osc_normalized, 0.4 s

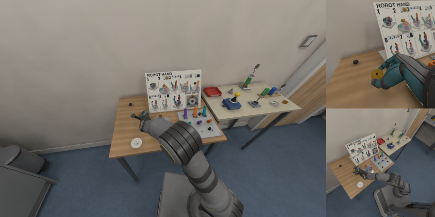R 485 409 58, 29 72 -63, 93 -38 0, 17, tips 13 19 104, 13 60 105, 5 37 55. Base. Head 9 46. Camera 19 173 635, 69 11 -72, 15 -99 0

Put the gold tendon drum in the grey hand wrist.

[-0.144, -0.569, 0.245, 0.005, 0.000, -0.315, 0.96, 0.006, 0.040, -0.012, 0.006, -0.039, -0.012, 0.000, 0.006, -0.015, 0.000, 0.000, 0.000, 0.000, 0.000]
